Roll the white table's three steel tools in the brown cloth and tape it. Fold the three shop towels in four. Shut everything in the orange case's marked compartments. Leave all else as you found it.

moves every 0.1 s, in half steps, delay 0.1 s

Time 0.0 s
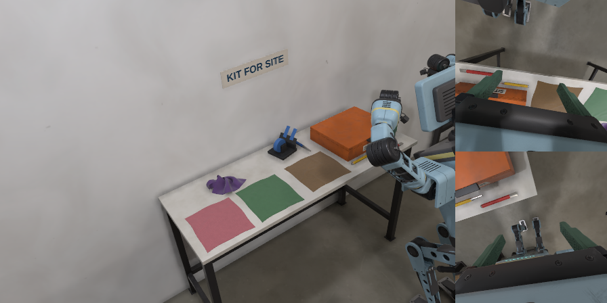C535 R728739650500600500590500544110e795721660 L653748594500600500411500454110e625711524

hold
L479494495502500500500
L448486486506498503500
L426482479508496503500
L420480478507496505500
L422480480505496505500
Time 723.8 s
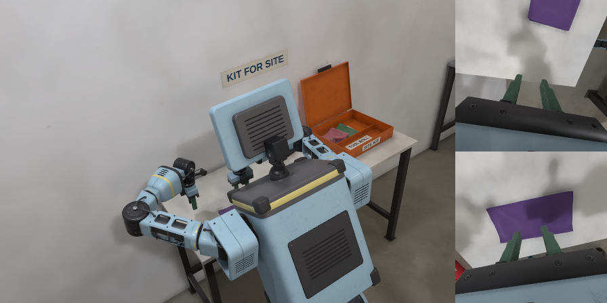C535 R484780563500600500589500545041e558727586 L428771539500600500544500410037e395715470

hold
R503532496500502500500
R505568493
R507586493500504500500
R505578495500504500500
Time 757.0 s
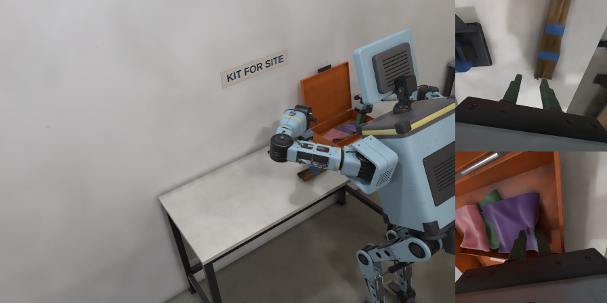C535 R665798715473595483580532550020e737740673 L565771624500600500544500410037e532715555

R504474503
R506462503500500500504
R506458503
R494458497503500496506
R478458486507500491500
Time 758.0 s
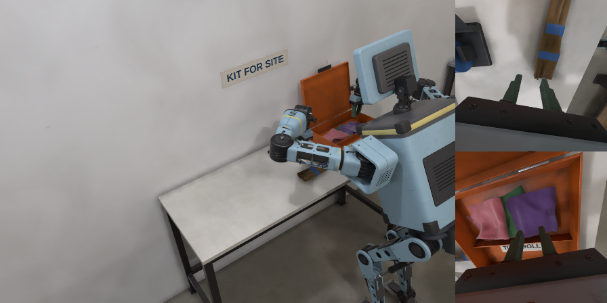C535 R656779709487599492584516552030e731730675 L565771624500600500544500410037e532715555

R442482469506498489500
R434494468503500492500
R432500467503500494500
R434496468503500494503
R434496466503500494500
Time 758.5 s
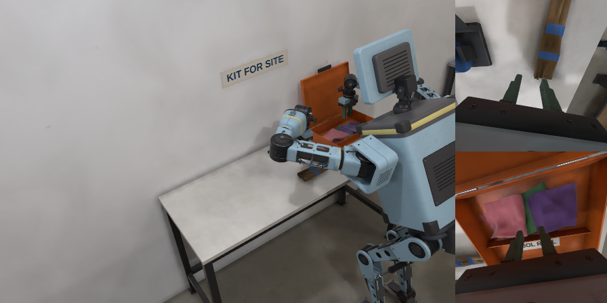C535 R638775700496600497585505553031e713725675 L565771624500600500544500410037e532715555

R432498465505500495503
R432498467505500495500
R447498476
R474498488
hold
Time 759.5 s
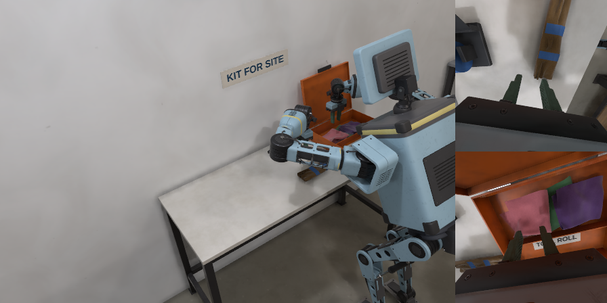C535 R623774692500600500588500547034e698724673 L565771624500600500544500410037e532715555

R485502492500534500500
R485502492500534500500
R485502492500534500500
R485502490500534500500
R485502490500534500500
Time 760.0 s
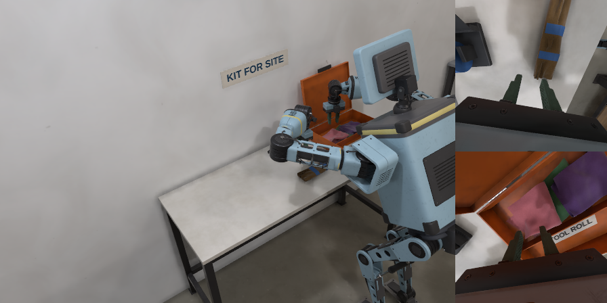C535 R619775690500600500599500514034e694724672 L565771624500600500544500410037e532715555

R487500492500534500500
R487500492500534500497
R485502492500534500500
R485502490500534500500
R485504492500532500500
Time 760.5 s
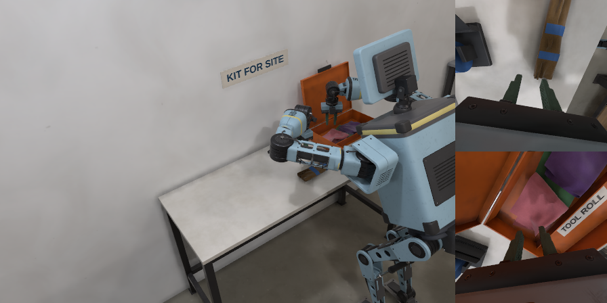C535 R615775687500600500598500482031e691725670 L565771624500600500544500410037e532715555

R485506492500532500500
R487508494498534500500
R487512494500536500500
R485514494500534500500
R485516494500534500500
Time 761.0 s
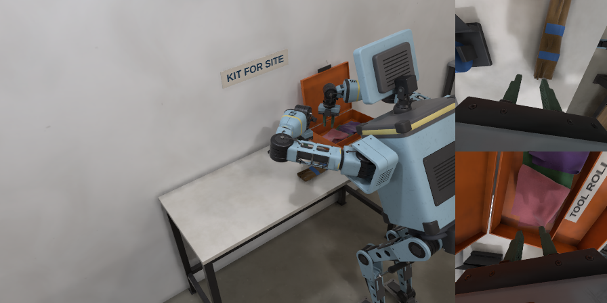C535 R611778685500600500588500452031e687726669 L565771624500600500544500410037e532715555

R486516496500534500500
R486516496500534500500
R486516496500534500500
R486516496500534500500
R488518496500530500500
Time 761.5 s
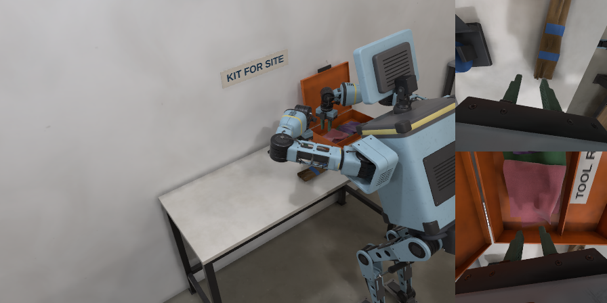C535 R608782684500600500568500426031e683728667 L565771624500600500544500410037e532715555

R488522496500526500500
R492530499500520500500
R494536499500512500500
R498540500
R498542500
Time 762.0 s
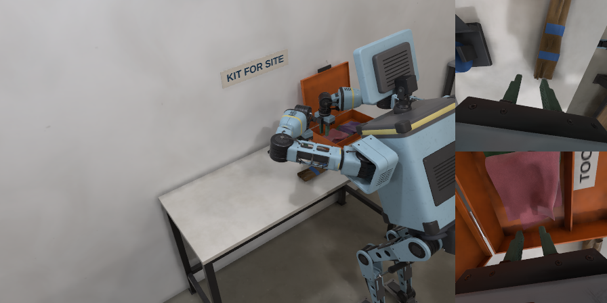C535 R606789684500600500555500417031e681731666 L565771624500600500544500410037e532715555

R498538502
R498532502
R500524502
R500514500
R500508500
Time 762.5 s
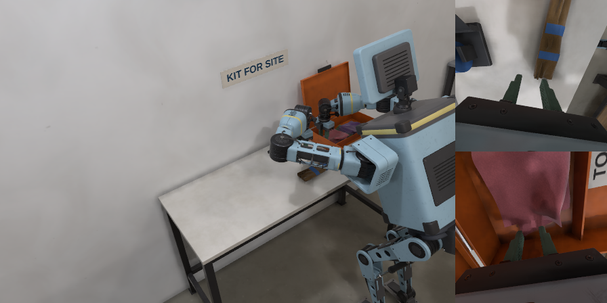C535 R605798684500600500556500417031e680736665 L565771624500600500544500410037e532715555

hold
hold
hold
R502504500
R502508500
R502510500
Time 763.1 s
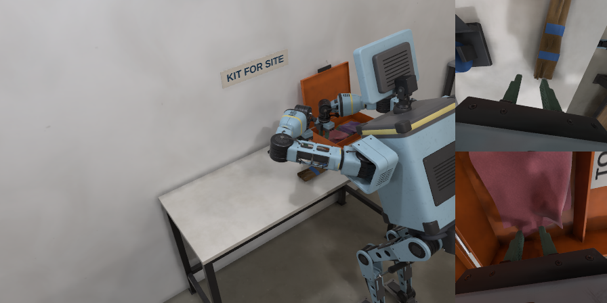C535 R606799684500600500556500417031e680737665 L565771624500600500544500410037e532715555

R502510500500500500503
R504512501
R504510501
R502506500
hold
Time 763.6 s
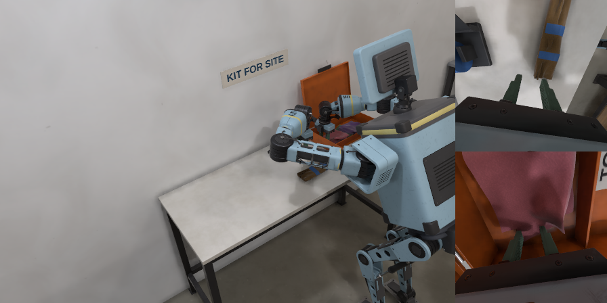C535 R606802684500600500556500417034e681738665 L565771624500600500544500410037e532715555

hold
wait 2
R500504500
R500506500
R500506500
R500506500500500500497
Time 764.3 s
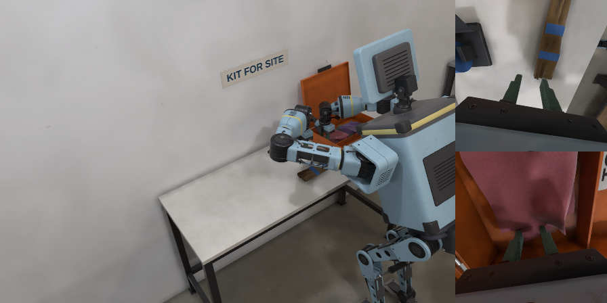C535 R606803684500600500556500417034e681739665 L565771624500600500544500410037e532715555

R500508500500500500496
hold
R500506498500500500503
hold
hold
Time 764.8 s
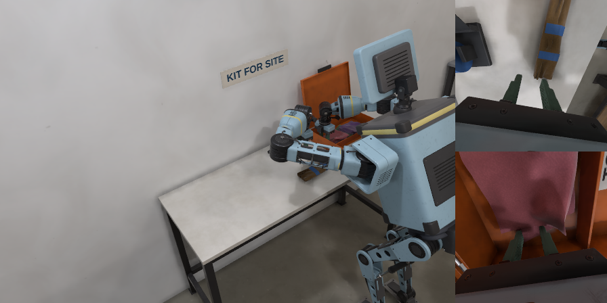C535 R606803684500600500556501417033e681739665 L565771624500600500544500410037e532715555

R500508500500500500494
R500506500
hold
hold
R500506500498500500494
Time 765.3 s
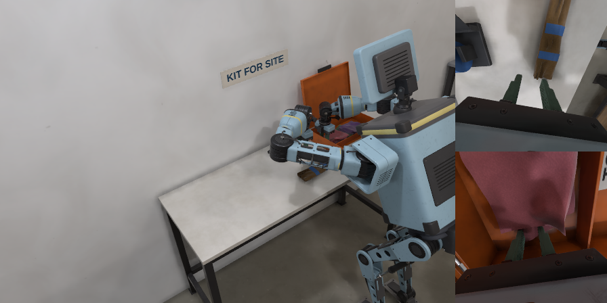C535 R606803684500600500556501417028e681739665 L565771624500600500544500410037e532715555

hold
hold
R500508500
R500508500500500500495
R500506500
hold
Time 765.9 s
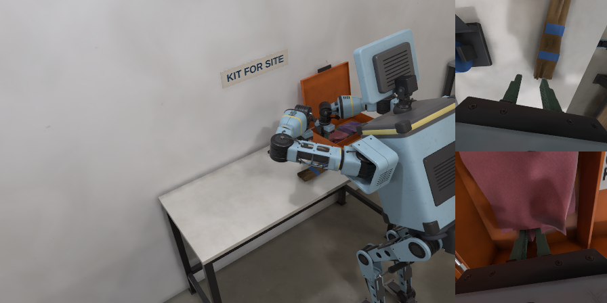C535 R606803684500600500556500417017e680739665 L565771624500600500544500410037e532715555

hold
R500508498500500500494
hold
hold
R500506500
R500506500498500500494
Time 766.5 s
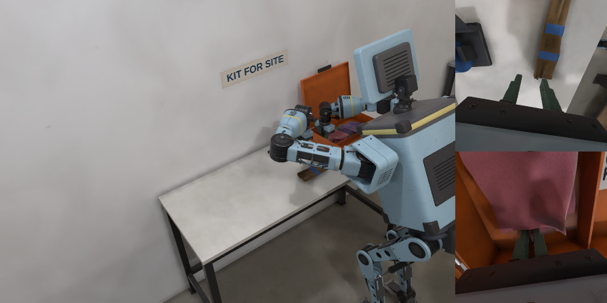C535 R606803684500600500556501417012e680739665 L565771624500600500544500410037e532715555

R500506500500500500494
hold
hold
R502508498
hold
hold
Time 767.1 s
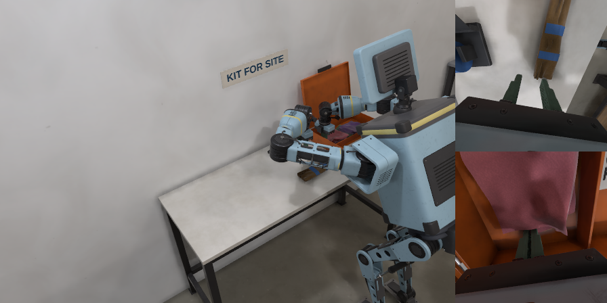C535 R606803684499600501556501417003e681739665 L565771624500600500544500410037e532715555

hold
R500506500
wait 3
R502508498
hold
hold
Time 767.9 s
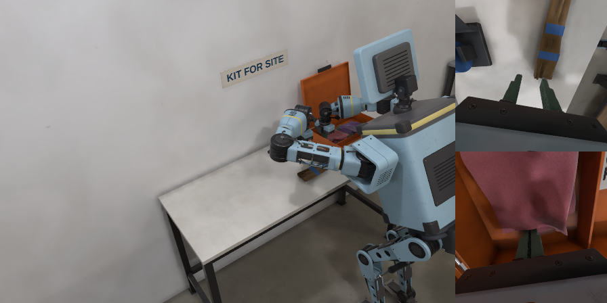C535 R606803684499600501556501417003e681739665 L565771624500600500544500410037e532715555

hold
hold
R500506500
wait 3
R502508498
hold
hold
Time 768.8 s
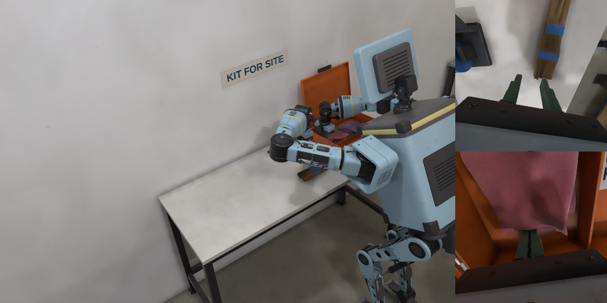C535 R606803684499600501556501417003e681739665 L565771624500600500544500410037e532715555

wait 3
R500506500
hold
hold
R502508498
hold
hold
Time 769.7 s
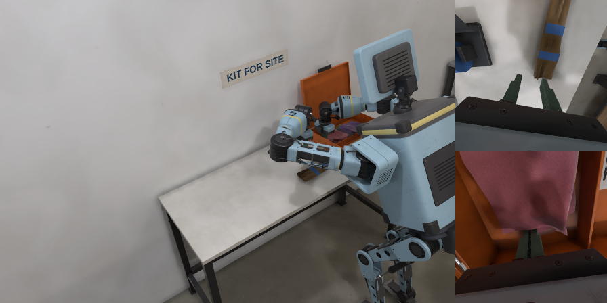C535 R606803684499600501556501417003e681739665 L565771624500600500544500410037e532715555

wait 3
R500506500
hold
hold
R502508498
hold
hold
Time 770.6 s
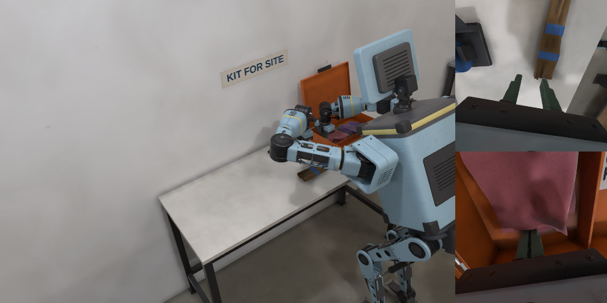C535 R606803684499600501556501417003e681739665 L565771624500600500544500410037e532715555

hold
hold
R500506500
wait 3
R502508498
hold
hold
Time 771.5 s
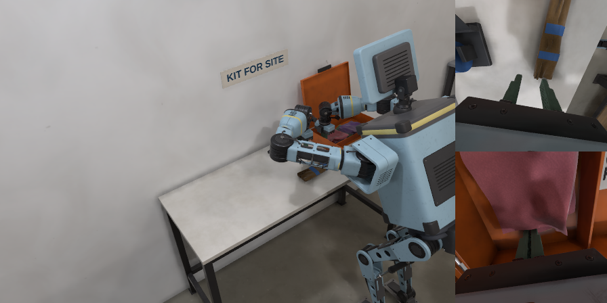C535 R606803684499600501556501417003e681739665 L565771624500600500544500410037e532715555

hold
hold
R500506500
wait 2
R502500500498500500500
R504492501
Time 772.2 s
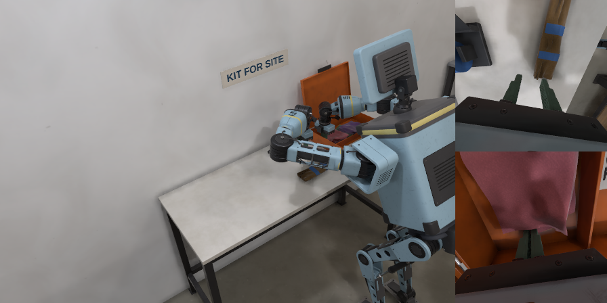C535 R606803684500600500556500417003e681739665 L565771624500600500544500410037e532715555

R506480501
R506468501500502498500
R510456502
R514446502
R519438505
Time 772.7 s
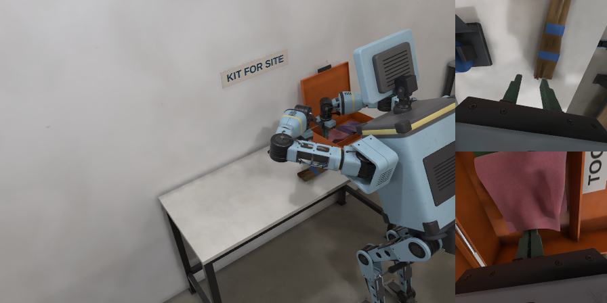C535 R609793684501600500555500416003e683734667 L565771624500600500544500410037e532715555

R521432505
R522430503
R522430501
R522426501
R522424499
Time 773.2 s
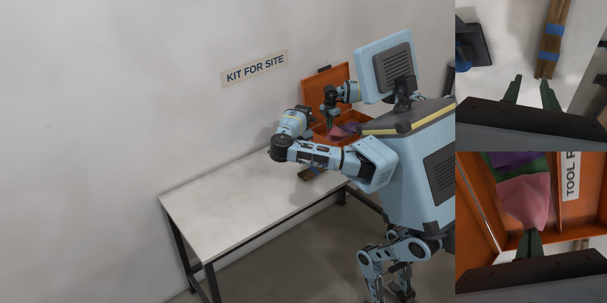C535 R614774685500600500555500416003e690725670 L565771624500600500544500410037e532715555

R522426499
R523424497
R521424495
R517422493
R512424488
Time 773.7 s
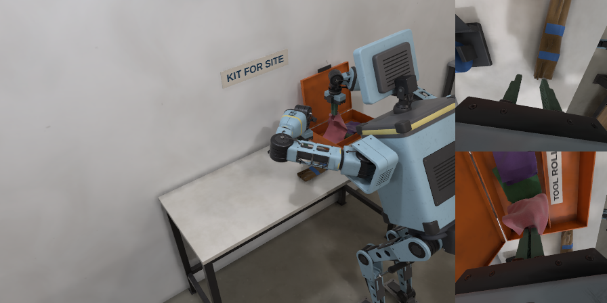C535 R620754684500600500555500416003e694715671 L565771624500600500544500410037e532715555

R507422483e503442490 Le500500502
R503424478e498434486
R500424476e499432480
R498426473e496428475
R500428472e496438475
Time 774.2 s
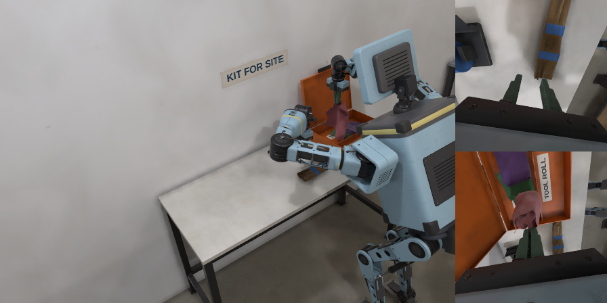C535 R621735679500600500555500416003e694701668 L565771624500600500544500410037e532715555

R500424472e496446475
R502432472e496452475
R502434472e494452473
R502436474e492460474
R502442474
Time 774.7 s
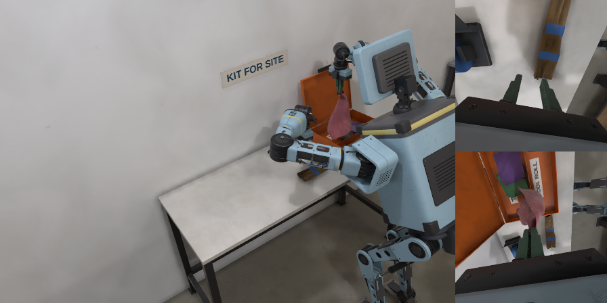C535 R621716672500600500555500416003e694687661 L565771624500600500544500410037e532715555

R500450476
R500466484
R499478492
R501490496
hold
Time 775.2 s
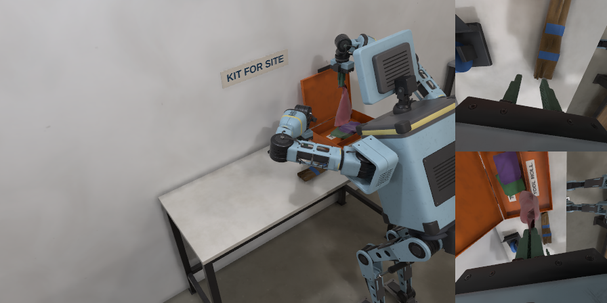C535 R622706667500600500555500416003e692681656 L565771624500600500544500410037e532715555

hold
hold
hold
hold
hold
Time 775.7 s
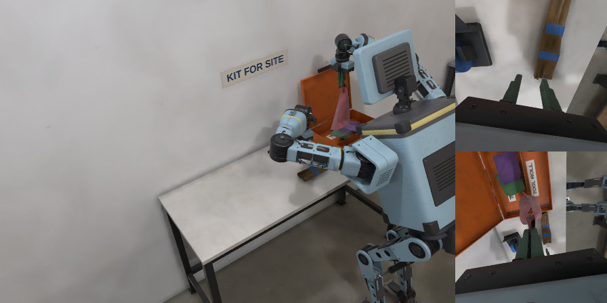C535 R622706667500600500555500416003e692681656 L565771624500600500544500410037e532715555

hold
hold
hold
hold
hold
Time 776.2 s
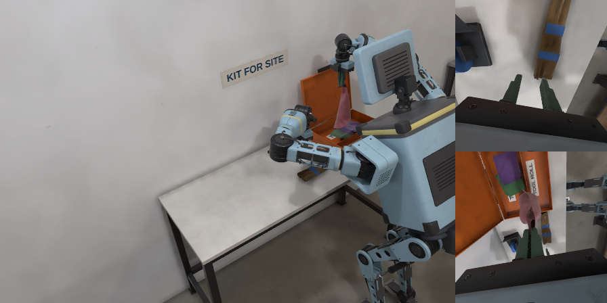C535 R622706667500600500555500416003e692681656 L565771624500600500544500410037e532715555

hold
hold
hold
hold
hold
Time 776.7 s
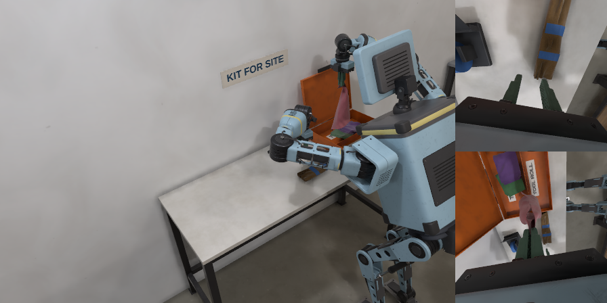C535 R622706667500600500555500416003e692681656 L565771624500600500544500410037e532715555

hold
hold
hold
hold
hold
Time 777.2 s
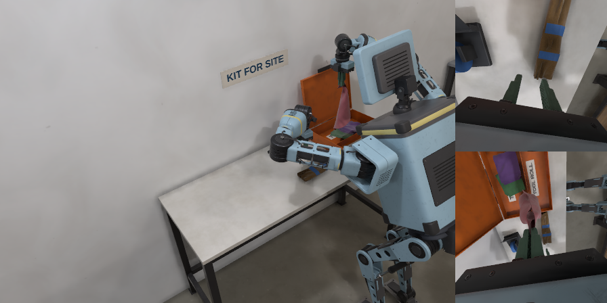C535 R622706667500600500555500416003e692681656 L565771624500600500544500410037e532715555

hold
hold
hold
hold
hold
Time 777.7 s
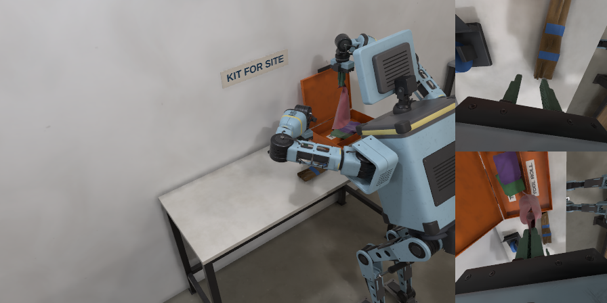C535 R622706667500600500555500416003e692681656 L565771624500600500544500410037e532715555

hold
hold
hold
hold
hold
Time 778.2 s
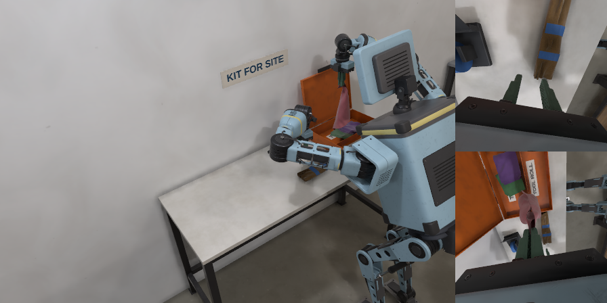C535 R622706667500600500555500416003e692681656 L565771624500600500544500410037e532715555

hold
hold
hold
hold
hold
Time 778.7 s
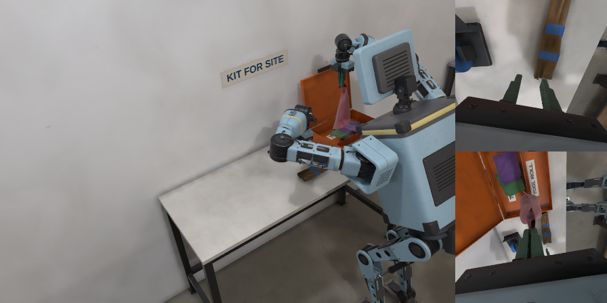C535 R622706667500600500555500416003e692681656 L565771624500600500544500410037e532715555

hold
hold
hold
hold
B500501500
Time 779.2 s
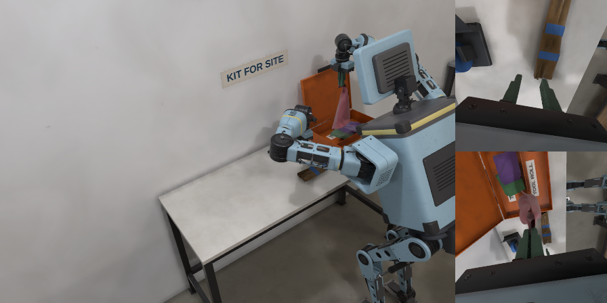C535 R622706667500600500555500416003e692681656 L565771624500600500544500410037e532715555

B500503500
B500505500
B500507500
B499509500
B499511500
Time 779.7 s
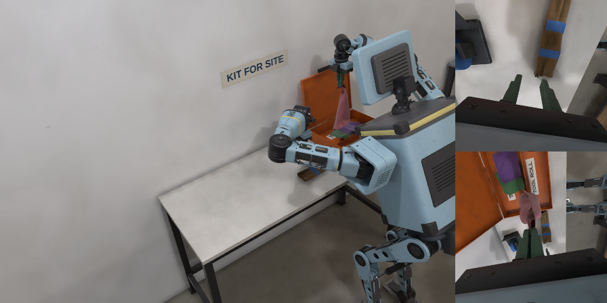C535 R620706666500600500555500416003e690681655 L563771623500600500544500410037e530715554

B499514500
B500516500
B500518500
B499520500
B499522500
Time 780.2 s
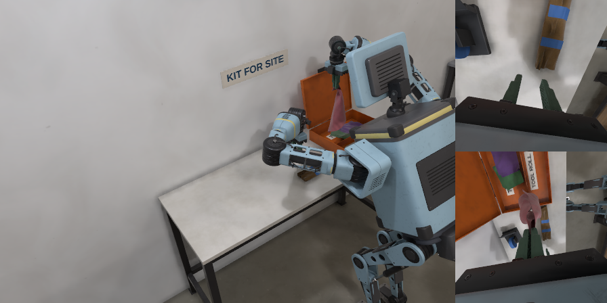C535 R612706661500600500555500416003e682681650 L555771618500600500544500410037e522715549

B499523500
B499525500
B499527500
B499529500
B499530500
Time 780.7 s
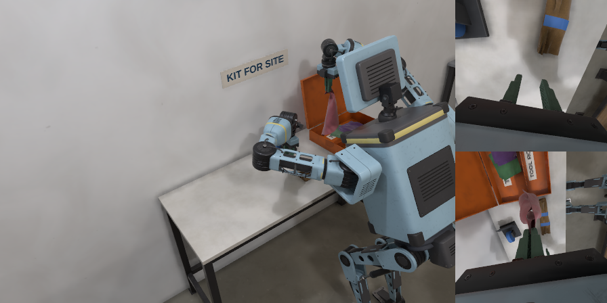C535 R601706654500600500555500416003e673681644 L544771611500600500544500410037e513715543

B498532500
B498533500
B499534500
B499535500
B499537500
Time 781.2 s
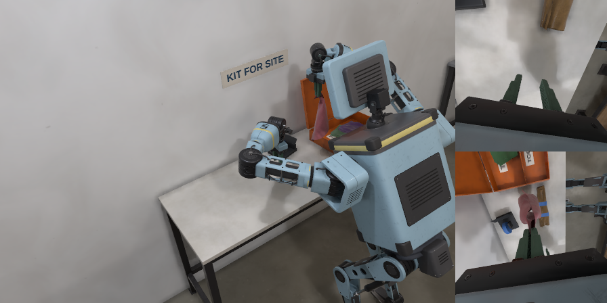C535 R586706645500600500555500416003e658681635 L529771602500600500544500410037e498715534

B498538500
B498538500
B498539500
B499540500
B499541500
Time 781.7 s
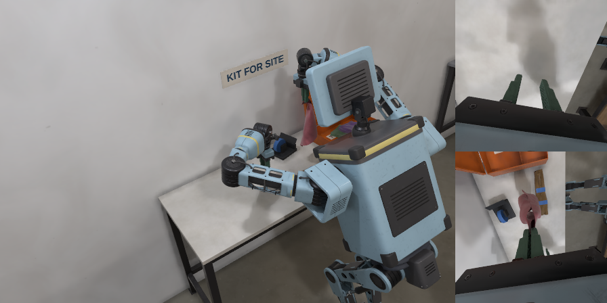C535 R569706634500600500555500416003e641681624 L512771591500600500544500410037e481715523

B498541500
B498541500
B498541500
B498541500
B498541500
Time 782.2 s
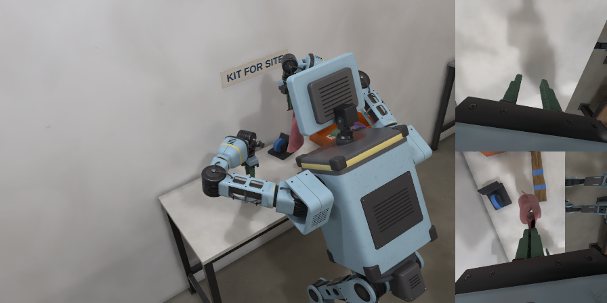C535 R548706621500600500555500416003e618681610 L491771578500600500544500410037e458715509

B499540500
B499540500
B498540500
B498539500
B498539500
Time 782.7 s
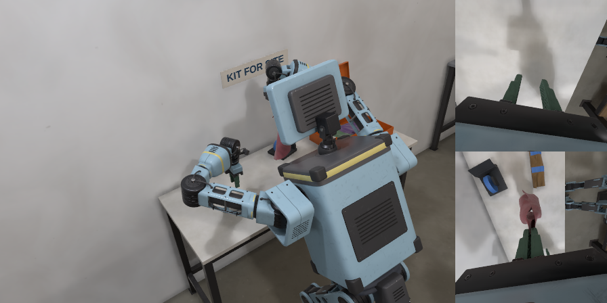C535 R530706609500600500555500416003e600681599 L473771566500600500544500410037e440715498

R500500500 B499538500
B499536500
B499536500
B498534500
B498533500
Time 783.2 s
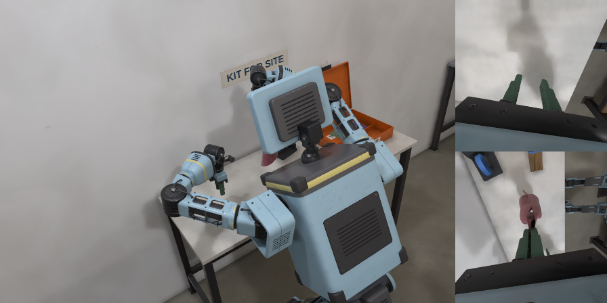C535 R515706600500600500555500416003e586681590 L458771557500600500544500410037e426715489

B499532500
B499531500
B499529500
B499527500
B499525500
